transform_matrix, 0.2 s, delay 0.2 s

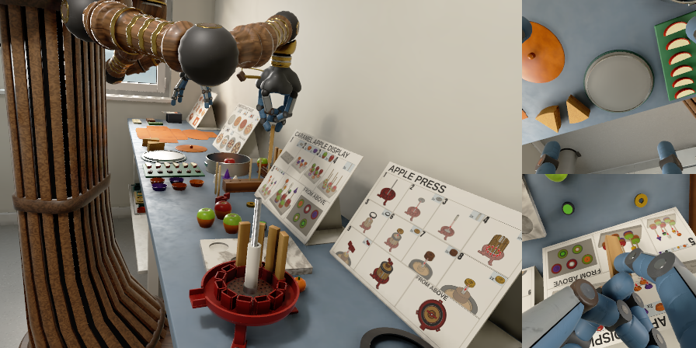R 575 -127 311, 1 13 -99, 65 76 10, 0, tips 0 34 121, 21 1 181, -1 17 180, 18 0 148. L 216 601 286, 0 0 -100, 71 -71 0, 195, tips 0 110 179, 110 0 179, 0 -110 179, -110 0 179. Base. Camera 495 -1229 479, 5 96 -28, 100 -2 9
right matrix: -0.764 0.645 0.009 0.575 0.641 0.757 0.128 -0.127 0.076 0.104 -0.992 0.311; gripper: 0.000; thumb: 0.000 0.034 0.121; index: 0.021 0.001 0.181; middle: -0.001 0.017 0.180; ring: 0.018 0.000 0.148
left matrix: 0.708 0.706 0.005 0.216 0.706 -0.708 -0.002 0.601 0.002 0.005 -1.000 0.286; gripper: 0.195; thumb: 0.000 0.110 0.179; index: 0.110 0.000 0.179; middle: 0.000 -0.110 0.179; ring: -0.110 0.000 0.179
base: 0.000 0.000 0.000

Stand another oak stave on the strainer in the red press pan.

right matrix: -0.733 0.680 0.014 0.577 0.677 0.727 0.114 -0.230 0.067 0.093 -0.993 0.316; index: 0.014 0.005 0.178; middle: 0.005 0.009 0.177; ring: 0.018 0.000 0.146
left matrix: 0.708 0.706 0.003 0.216 0.706 -0.708 -0.001 0.601 0.001 0.003 -1.000 0.286
